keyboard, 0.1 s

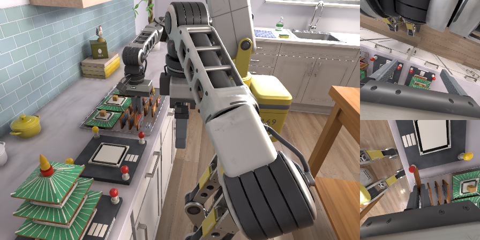R -144 457 753, 1 100 1, -99 0 14, 6. L 13 283 410, 0 100 0, -2 0 -100, 110. Base. Camera 1516, 2 55 84, 100 -4 0

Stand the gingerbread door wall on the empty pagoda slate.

R> a7 r1 s27
